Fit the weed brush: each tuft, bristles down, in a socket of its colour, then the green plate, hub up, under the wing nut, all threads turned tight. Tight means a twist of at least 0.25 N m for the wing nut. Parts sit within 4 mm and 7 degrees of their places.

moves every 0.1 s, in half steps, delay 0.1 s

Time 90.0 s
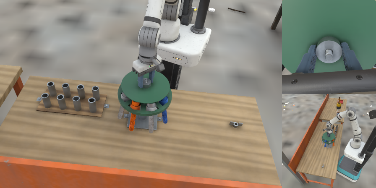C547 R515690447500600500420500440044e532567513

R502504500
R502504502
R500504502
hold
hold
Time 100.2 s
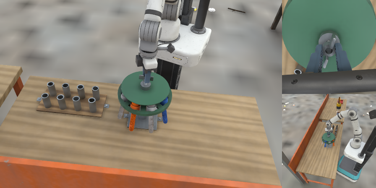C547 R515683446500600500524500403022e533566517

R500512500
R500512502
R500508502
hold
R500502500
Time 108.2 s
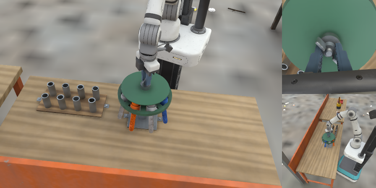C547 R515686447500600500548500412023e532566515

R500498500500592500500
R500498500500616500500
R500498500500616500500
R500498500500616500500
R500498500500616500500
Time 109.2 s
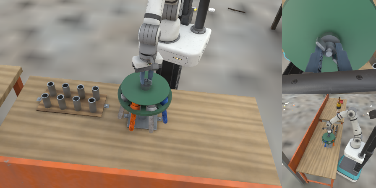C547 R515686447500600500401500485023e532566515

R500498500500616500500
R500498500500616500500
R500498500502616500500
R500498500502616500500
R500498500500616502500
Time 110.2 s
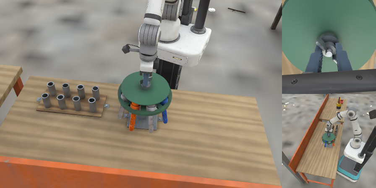C547 R515686447500600500530500595023e532566515

R500496500500616500500
R500496500500616500500
R500496500500616500500
R500496500500616500500
R500496500500610500500
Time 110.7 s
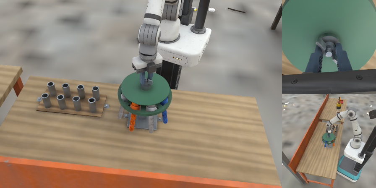C547 R515687447500600500594500535023e532566515

R500496500500572500500
R500496500500530500540
R500496500500506500540
R500498500500500500540
R500502502502498500535
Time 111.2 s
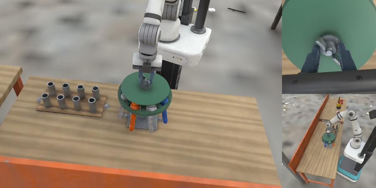C547 R515686446500600500600500493041e532566515

R500502500
R500500500500500500500
hold
hold
hold
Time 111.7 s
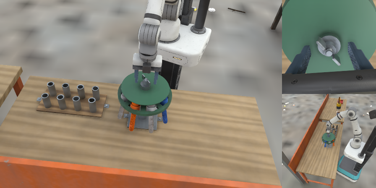C547 R515686447500600500600500493067e532566515

hold
R502500500500456500500
R502500500500412500500
R500500500500390500500
R500498500500388500500
R500498500500388500500
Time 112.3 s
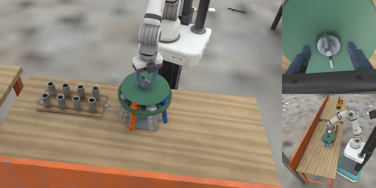C547 R515686446500600500587500548067e532566515

R500500500500388500500
R500500502500388498500
R500500502500388498500
R500498500500388500500
R500500500500388500500
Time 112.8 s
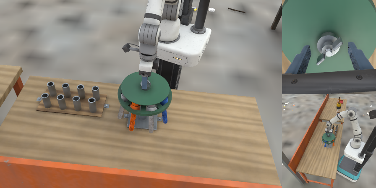C547 R515686447500600500508500600067e532566515

R500500500500388500500
R500500500500388500500
R500498500500388500500
R500500500500388500500
R500500500500388500500
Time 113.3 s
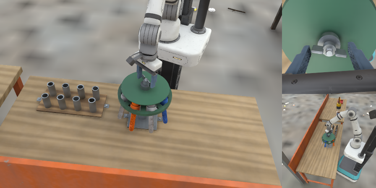C547 R515686446500600500416500554067e532566515

R500500500500386500500
R500498500500386500500
R500500500500388500500
R500500500500388500500
R500500502500388500500
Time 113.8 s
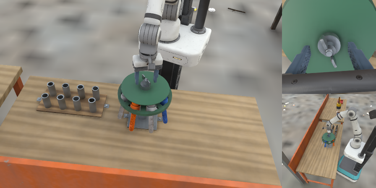C547 R515686446500600500405500469067e532566515

R500500502500388500500
R500500500500388500500
R500500500500388500500
R500498500500388500500
R500498500500388500500
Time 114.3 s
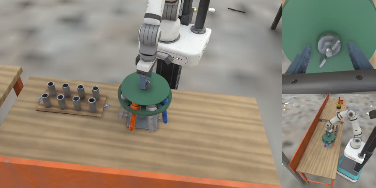C547 R515686447500600500472500404067e532566515

R500500500500388500500
R500500500500388500500
R500500500500388500500
R500498500500388500500
R500500500500394500460
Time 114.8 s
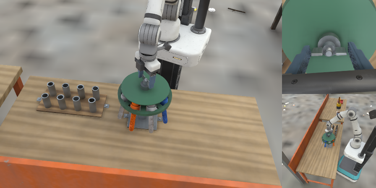C547 R515686447500600500572500430067e532566515

R500500500500428500460
R500500500500466500460
R500500500500490500460
R500500500500498500460
R500500500500500500466
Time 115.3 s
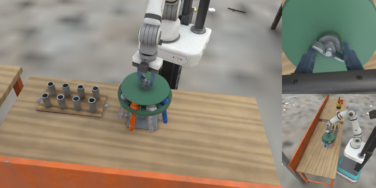C547 R515686446500600500591500458042e532566515

hold
hold
hold
hold
R500500500500546500500
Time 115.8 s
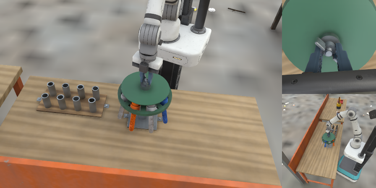C547 R515686447500600500591500458023e532566515

R500500500500594500500
R500498500500618500500
R500498500500620500500
R500498500500620500500
R500498500500620500500
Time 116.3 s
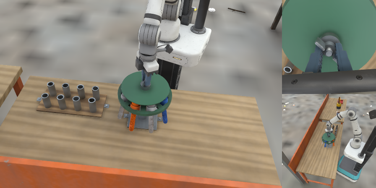C547 R515686447500600500521500402023e532566515

R500498500500620502500
R500498500500620502500
R500498500500620500500
R500498500500620500500
R500498500500620500500
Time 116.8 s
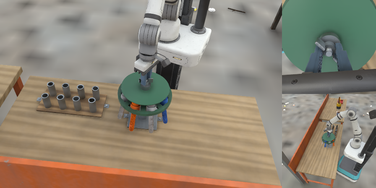C547 R515686447500600500433500426023e532566515

R500498500500620500500
R500498500500620502500
R500498500500620502500
R500498500500620500500
R500498500500620500500
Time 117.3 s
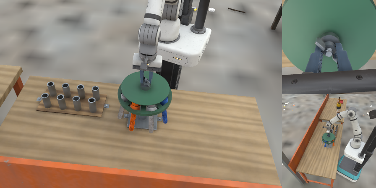C547 R515687447500600500402500521023e532566515

R500498500500618500500
R500498500500620500500
R500498500502620500500
R500498500502620500500
R500496500500620500500
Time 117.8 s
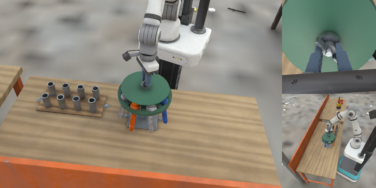C547 R515687447501600500478500598023e532566515

R500496500500620502500
R500496500502620502500
R500496500502620500500
R500496500500620500500
R500496500500620500500
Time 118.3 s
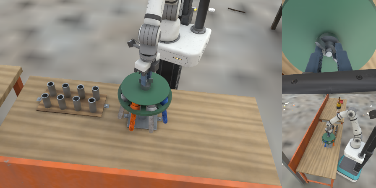C547 R515687447500600500566500575023e532566515

R500496500500620500500
R500496500500614500500
R500496500500580500500
R500496500500542500540
R500496500500516500540
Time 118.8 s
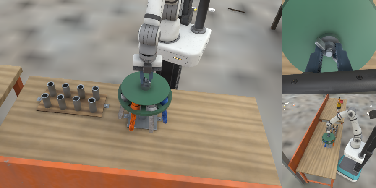C547 R515687447500600500600500498023e532567515

R500496500500506500540
R500498502500500500540
R500502502500498500533
hold
hold
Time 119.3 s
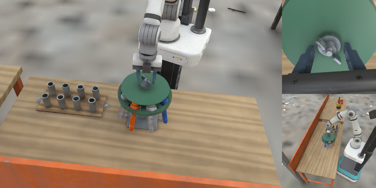C547 R515686446500600500600500494057e532566515

hold
hold
hold
R502498500500458500500
R500498500500414500500
R500500500500390500500
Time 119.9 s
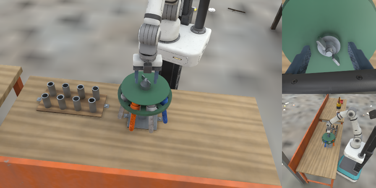C547 R515686447500600500599500512067e532566515

R500500500500388500500
R500500500500388500500
R500498500500388500500
R500500500500388500500
R500500500500388500500
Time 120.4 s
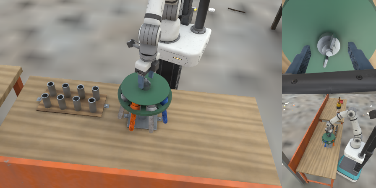C547 R515686447500600500546500589067e532566515

R500500500500388500500
R500500500500388498500
R500500500500388498500
R500500500500388500500
R500498502500388500500
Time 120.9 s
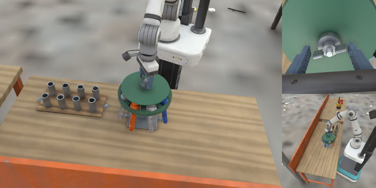C547 R515687446501600500452500588067e532566515

R500498502500388500500
R500500500500388500500
R500500500500388500500
R500500500500388500500
R500498500500388500500
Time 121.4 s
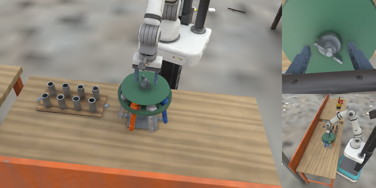C547 R515686447500600500400500509067e532566515

R500500500500388500500
R500500500500388500500
R500500500500388500500
R500500500500388500500
R500500500500386500500
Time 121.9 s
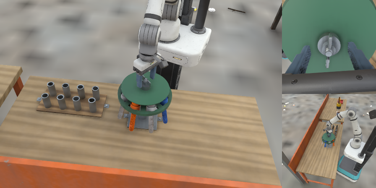C547 R515686447500600500437500422067e532566515

R500500500500388500500
R500498500500388500500
R500498500500388500500
R500500500500388500500
R500500500500388498500
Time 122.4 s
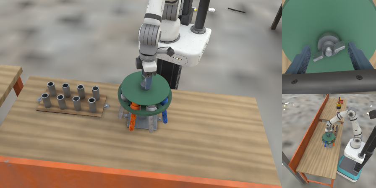C547 R515686446500600500539500408067e532566515

R500500502500388498500
R500500500500394500460
R500500500500428500460
R502500500500466500460
R500498500500490500460
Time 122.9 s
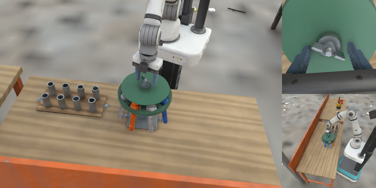C547 R515687446500600500590500457057e532567515

R500498500500498500460
R500500500500500500465
hold
hold
hold
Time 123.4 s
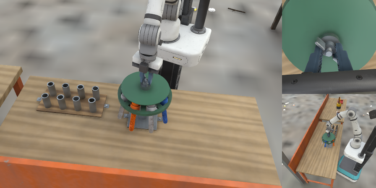C547 R515686447500600500591500458024e532567515

hold
R500498500500546500500
R500498500500594500500
R500498500500618500500
R500498500500620500500
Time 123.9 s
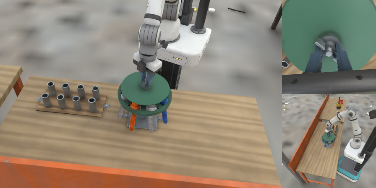C547 R515687447500600500566500425023e532567515

R500498500500620502500
R500498500500620502500
R500498500500620502500
R500498500500620500500
R500498500500620500500
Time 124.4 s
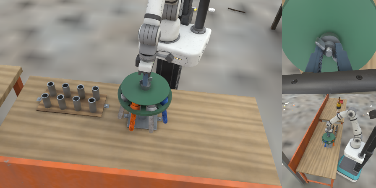C547 R515687447500600500469500405023e532566515

R500498500500620500500
R500498500500620502500
R500498500500620502500
R500498500500620502500
R500498500500620502500
